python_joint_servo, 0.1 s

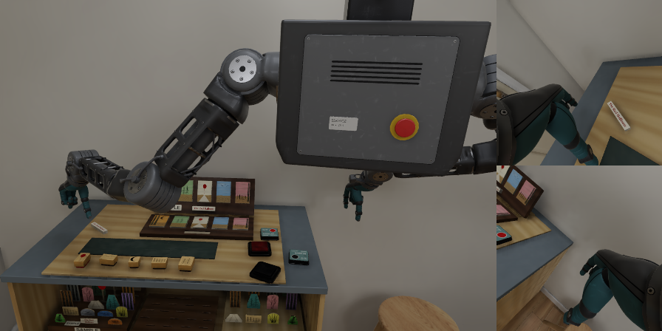R joints 49 42 -95 119 11 -64 75, 395 -60 123, -1 0 -100, 94 34 -1, 53, tips 15 0 124, 15 93 125, 6 44 74, -10 40 66. L joints -24 32 59 76 31 -54 10, 187 835 125, 0 0 -100, -43 -90 -1, 71, tips 15 12 123, 16 -104 124, 6 -43 74, -10 -40 66. Torso joints 592. Base. Camera -732 100 652, 93 17 -33, 19 -98 2
right.servo_j([0.861, 0.737, -1.658, 2.070, 0.198, -1.117, 1.313])
right.gripper.move(0.053)
right.move_thumb(0.015, 0.000, 0.124)
right.move_index(0.015, 0.093, 0.125)
right.move_middle(0.006, 0.044, 0.074)
right.move_ring(-0.010, 0.040, 0.066)
left.servo_j([-0.422, 0.563, 1.026, 1.323, 0.538, -0.936, 0.182])
left.gripper.move(0.071)
left.move_thumb(0.015, 0.012, 0.123)
left.move_index(0.016, -0.104, 0.124)
left.move_middle(0.006, -0.043, 0.074)
left.move_ring(-0.010, -0.040, 0.066)
torso.move(0.592)
base.move(0.000, 0.000, 0.000)

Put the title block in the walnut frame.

right.servo_j([0.857, 0.742, -1.661, 2.077, 0.194, -1.119, 1.316])
right.move_ring(-0.010, 0.041, 0.066)
left.servo_j([-0.429, 0.556, 1.030, 1.328, 0.540, -0.936, 0.179])
left.move_index(0.015, -0.106, 0.124)
left.move_ring(-0.010, -0.040, 0.065)
base.move(0.031, 0.005, -0.053)
